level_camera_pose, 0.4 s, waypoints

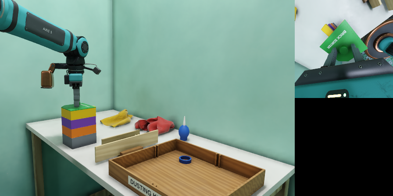R -285 194 971, 0 100 0, 23 0 -97, 45. Camera 367, 0 17 99, 100 -2 0
R429549493500600500523500403045

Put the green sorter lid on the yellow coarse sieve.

R429548493500600500523500403089
